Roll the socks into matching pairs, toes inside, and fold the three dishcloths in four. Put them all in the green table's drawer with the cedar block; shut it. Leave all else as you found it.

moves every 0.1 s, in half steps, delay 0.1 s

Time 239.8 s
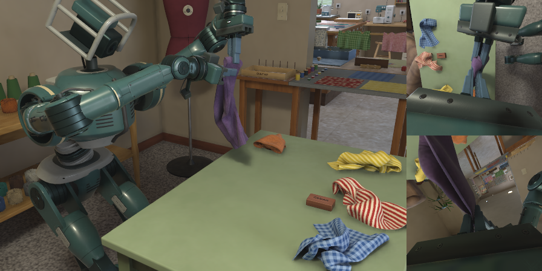C521 R523559540574519565439479576004e424565458 L522552539498595469434522572006e508544615

hold
hold
L500498500500500500524
L501494502498500501526
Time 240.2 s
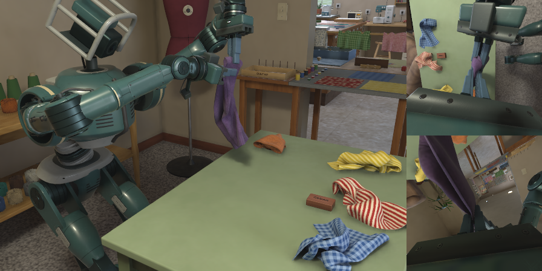C521 R523559540574519565439479576004e424565458 L522552539498595469434522572007e508544615

L506494506496502508500
L513498513492502515514
R500500500 L523502518489502518500
L529500522487502519500
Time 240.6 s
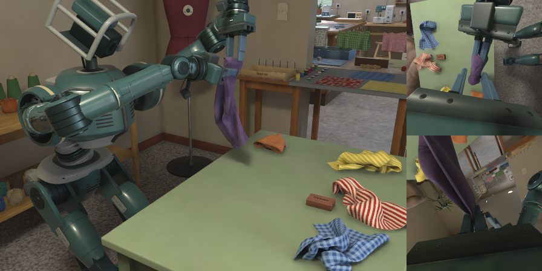C521 R523559540574519565439479576004e424565458 L524551541491594466434520572034e510546616

L527498523487502519500
L522500520490504520500
L516504516489504523500
L512510511487504525503
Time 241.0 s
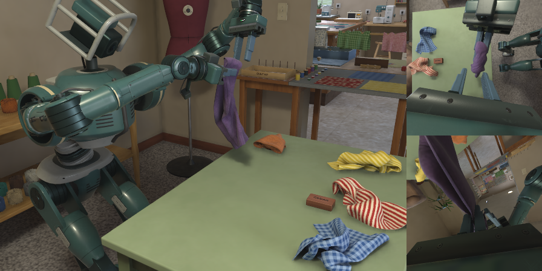C521 R523559540574519565439479576004e424565458 L529551545477588458433517572034e512550619

L507518508486504528500
L504524505486504528500
L501526504484504529500
L499524503486504528500
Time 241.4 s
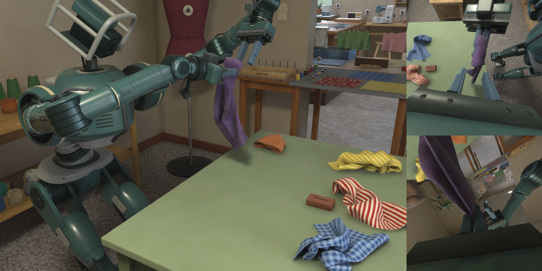C521 R523559540574519565439479576004e424565458 L530555547459577451432511573037e515558622

L492522496488504527500
L489520491491504524500
L483520487493506523500e506522504
L477520482494506521497e507522502
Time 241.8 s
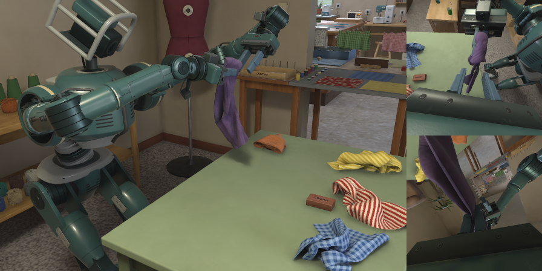C521 R523559540574519565439479576004e424565458 L529559546444564447433504574037e517565623

L473524477496504514500e506522504
L471528476
L468530473
L465530472500500500496
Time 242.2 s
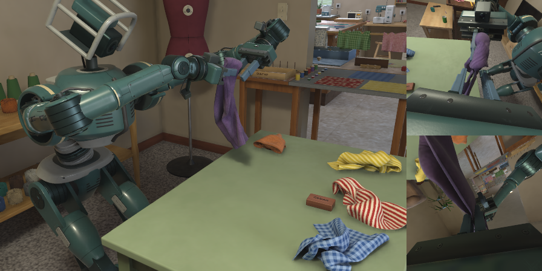C521 R523559540574519565439479576004e424565458 L523565541438557447435500576034e518569624

L471526476
L480518484
L491508492
hold
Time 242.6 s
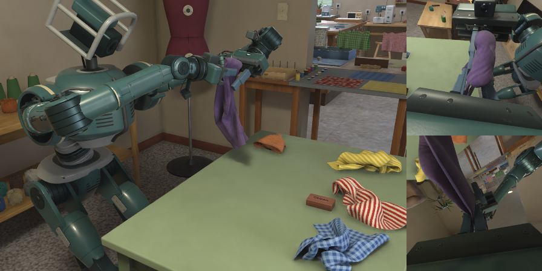C521 R523559540574519565439479576004e424565458 L517570536438557447435500576030e519571625

L500500500
L500500500500500500470
hold
hold
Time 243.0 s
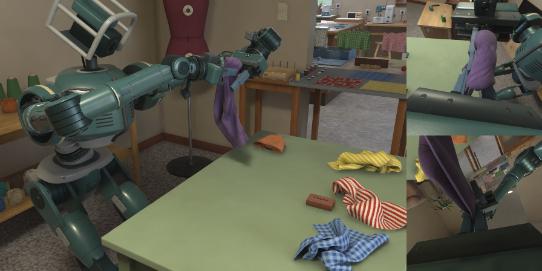C521 R523559540574519565439479576004e424565458 L517570536438557447435500576019e519571625

hold
hold
hold
hold
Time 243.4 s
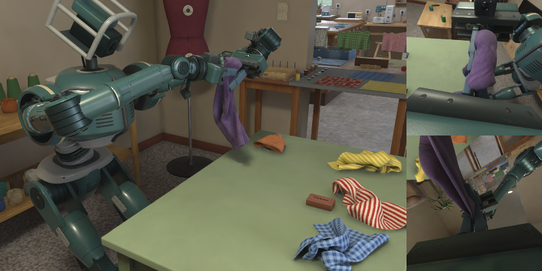C521 R523559540574519565439479576004e424565458 L517570536438557447435500576004e519571625

hold
hold
hold
hold
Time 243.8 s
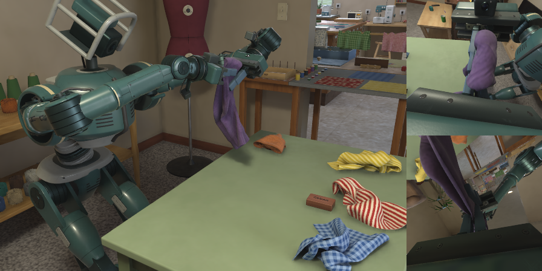C521 R523559540574519565439479576004e424565458 L517570536438557447435500576004e519571625

hold
hold
R503498497500502500512
R505496496
R505492496497500499500
